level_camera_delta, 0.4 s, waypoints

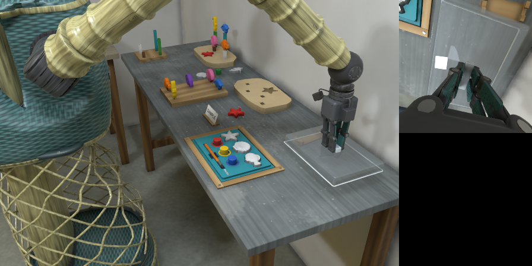R 369 620 951, 0 100 0, 93 0 37, 17. Base. Camera 1497, -2 52 86, 100 4 0

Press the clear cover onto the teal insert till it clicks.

R344481549500500500494 B500500500
